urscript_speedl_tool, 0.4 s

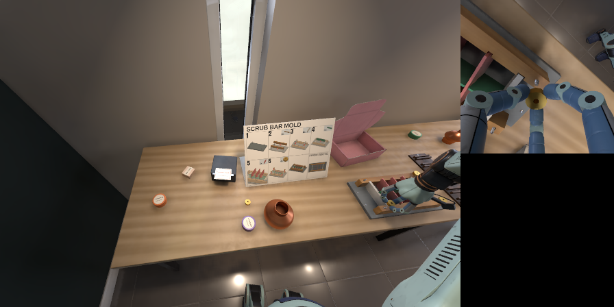R 640 644 284, 0 100 0, -96 0 -28, 21, tips 0 -19 146, 16 8 146, -16 8 146. Base. Head 8 50. Camera 746, 0 77 64, 100 0 0

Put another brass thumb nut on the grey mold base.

speedl(in_tool([0.003, -0.001, 0.016, 0.00, 0.00, -0.08]), a=5)
rq_move(246)
set_thumb([0.000, 0.000, 0.000])
set_index([0.000, 0.000, 0.000])
set_middle([0.000, 0.000, 0.000])
set_base([0.000, 0.000, 0.000])
set_head([0.00, 0.00])
